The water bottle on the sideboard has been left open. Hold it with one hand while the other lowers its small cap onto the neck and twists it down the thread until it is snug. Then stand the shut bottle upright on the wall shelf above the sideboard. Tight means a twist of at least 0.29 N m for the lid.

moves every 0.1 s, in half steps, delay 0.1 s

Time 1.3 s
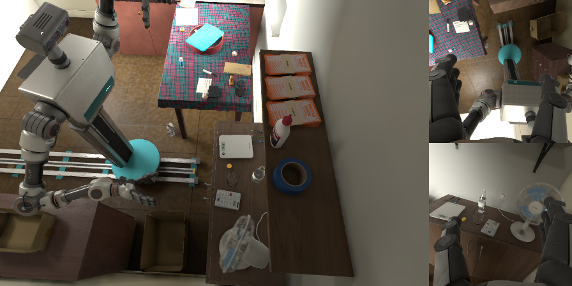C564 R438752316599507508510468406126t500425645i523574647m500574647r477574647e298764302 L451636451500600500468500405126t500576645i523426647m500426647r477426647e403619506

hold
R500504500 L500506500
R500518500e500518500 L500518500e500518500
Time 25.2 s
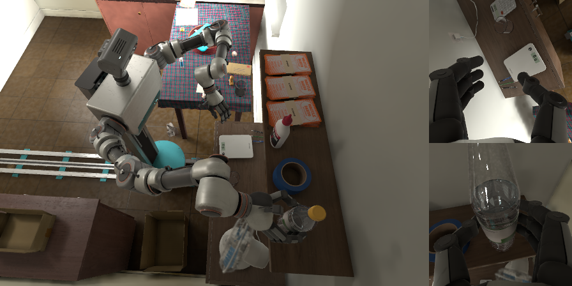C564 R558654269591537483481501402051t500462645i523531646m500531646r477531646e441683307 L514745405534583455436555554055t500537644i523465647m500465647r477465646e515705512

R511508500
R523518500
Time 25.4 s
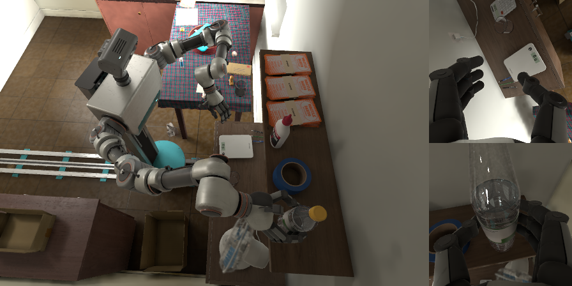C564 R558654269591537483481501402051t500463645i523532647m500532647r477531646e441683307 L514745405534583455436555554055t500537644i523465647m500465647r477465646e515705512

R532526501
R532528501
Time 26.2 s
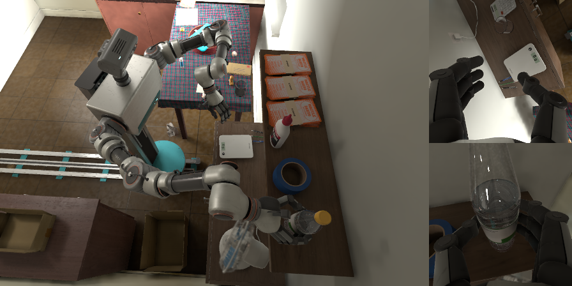C564 R565664268591537483481501402051t500463645i523532647m500532647r477531646e445688307 L514745405534583455436555554055t500537644i523465647m500465647r477465646e515705512

R500500504
hold
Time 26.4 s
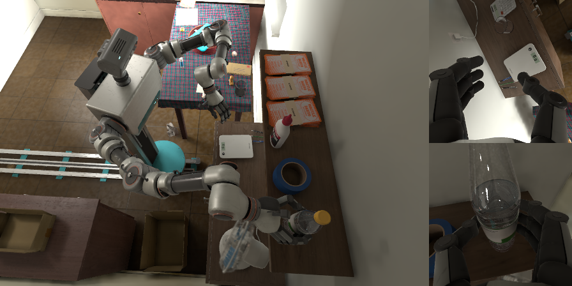C564 R565664268591537483481501402051t500463645i523532647m500532647r477531646e445689307 L514745405534583455436555554055t500537644i523465647m500465647r477465646e515705512

hold
hold
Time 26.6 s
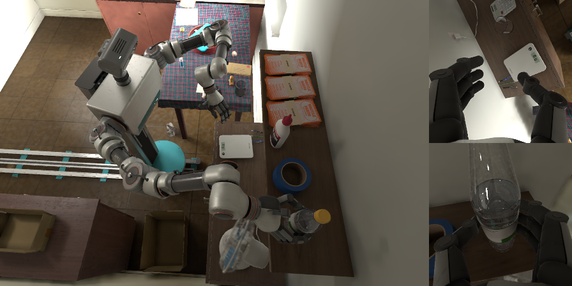C564 R565664269591537483481501402051t500463645i523532647m500532647r477531646e445689306 L514745405534583455436555554055t500537644i523465647m500465647r477465646e515705512

R500502500
hold
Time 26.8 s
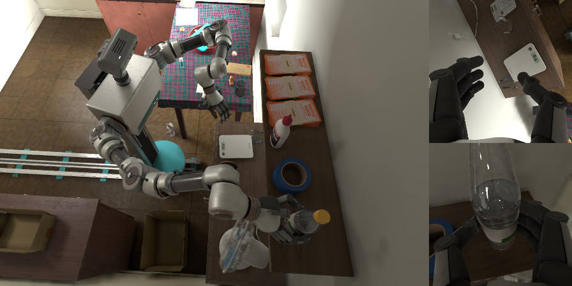C564 R565664268591537483481501402051t500463645i523532647m500532647r477531646e445689306 L514745405534583455436555554055t500537644i523465647m500465647r477465646e515705512

hold
R501502498
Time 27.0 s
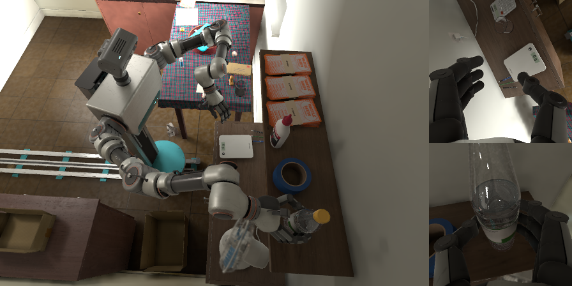C564 R565664269591537483481501402051t500463645i523532647m500532647r477531646e445689306 L514745405534583455436555554055t500537644i523465647m500465647r477465646e515705512

hold
R501504498t500516496i500492498m500491498r500492498
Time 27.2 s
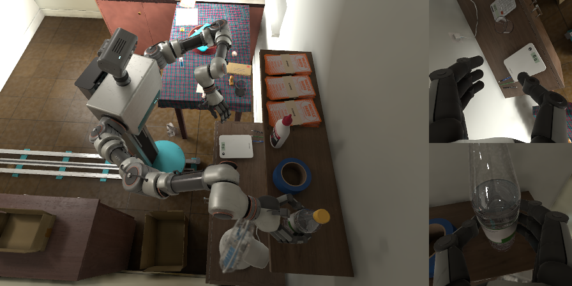C564 R565664269591537483481501402051t500463645i523532647m500532647r477531646e445689306 L514745405534583455436555554055t500537644i523465647m500465647r477465646e515705512

R500502500t500505500i500497500m500497500r500497500
R498500499t500499500i500501500m500501500r500501500
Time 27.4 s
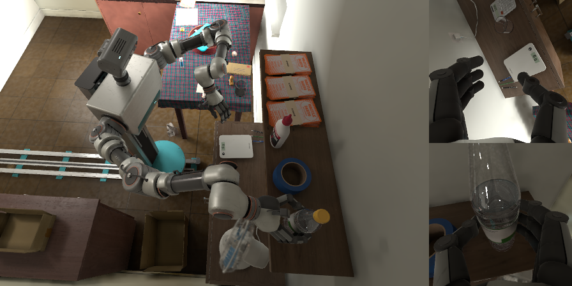C564 R565664269591537483481501402051t500463645i523532647m500532647r477531646e445689306 L514745405534583455436555554055t500537644i523465647m500465647r477465646e515705512

Rt500499500i500502500m500502500r500501500
Rt500499500i500502500m500502500r500502500
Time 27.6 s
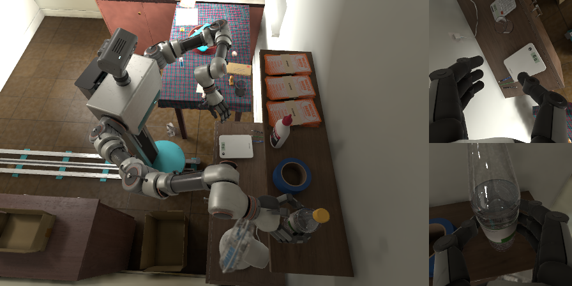C564 R565664269591537483481501402054t500461645i523532647m500532647r477532647e444689305 L514745405534583455436555554055t500537644i523465647m500465647r477465646e515705512

R500498500t500499500i500502500m500502500r500502500
R497498501t500496500i500507500m500507500r500507500
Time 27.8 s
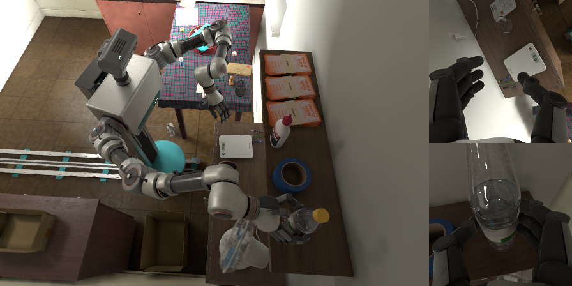C564 R565664269591537483481501402058t500459645i523534647m500534647r477534647e445689306 L514745405534583455436555554055t500537644i523465647m500465647r477465646e515705512

R484498502t500490500i500514500m500513500r500515500
R468496505t500483500i500517500m500516500r500518500
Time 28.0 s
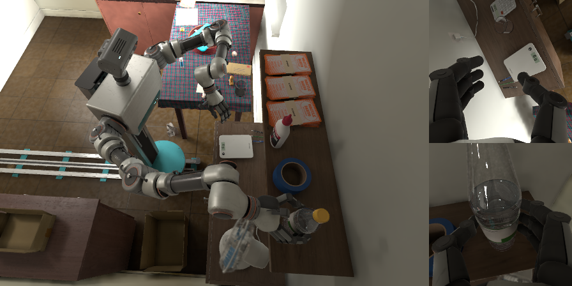C564 R565664269591537483481501402060t500458645i523536647m500536647r477535647e444689305 L514745405534583455436555554055t500537644i523465647m500465647r477465646e515705512

R452492507i500516500m500516500r500516500e446506451
R438490511t500492499i500510499
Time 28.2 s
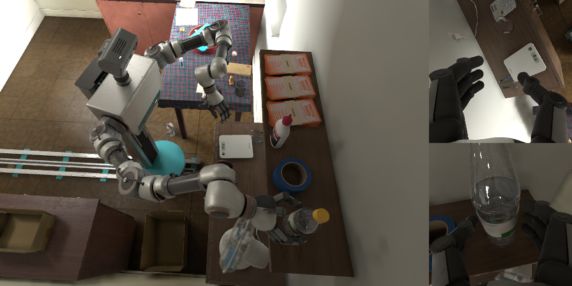C564 R562664269591537482481501402076t500451645i523545647m500545647r477546647e440690301 L514745405534583455436555554055t500537644i523465647m500465647r477465646e515705512

R423488516
R414488516
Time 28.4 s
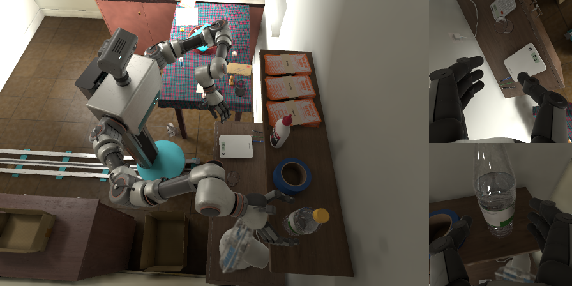C564 R555663270591537482481501402092t500443645i523554647m500553647r477554647e433691295 L514745405534583455436555554055t500537644i523465647m500465647r477465646e515705512

R417488515
R426490514499498502500
